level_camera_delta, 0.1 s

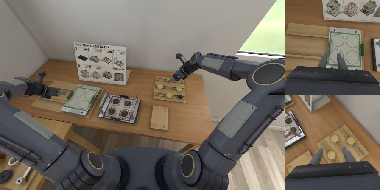R 202 544 546, -38 87 32, 64 0 77, 65. L -538 589 452, 11 87 48, 98 -1 -21, 30. Base. Camera 718, 0 80 60, 100 0 0

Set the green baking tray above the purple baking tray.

R500500500500500500500 L483527519500500500500 B500500500
